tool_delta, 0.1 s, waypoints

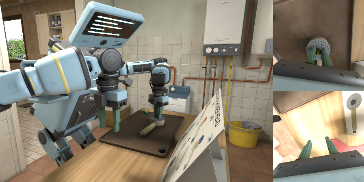R -88 224 507, 0 100 0, 85 0 -52, 46. L 120 341 906, 0 100 0, 62 0 -78, 20. Base. Camera 1197, 0 21 98, 100 0 0

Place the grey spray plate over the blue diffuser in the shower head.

R500501500500501499500 L500500500500500499514 B500500500
